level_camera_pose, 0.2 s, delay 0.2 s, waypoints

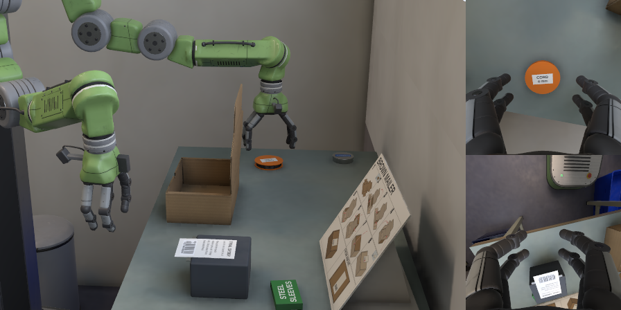R -239 604 1272, 3 99 13, 24 -13 96, 51, tips 18 -34 147, 18 34 146, -18 34 146, -18 -33 146. L 104 671 1882, -1 100 0, -99 -1 -17, 106, tips 18 61 147, 18 -61 147, -18 -61 147, -18 60 147. Base. Camera 1519, 0 35 94, 100 0 0
R440651568503599513524487596051t500500500i500500500m500500500r500500500 L526668720499600500401499483106t500500500i500500500m500500500r500500500 B500500500

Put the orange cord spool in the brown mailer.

R441651568503599513524486596052 L526672720500600500401500483105 B499500500
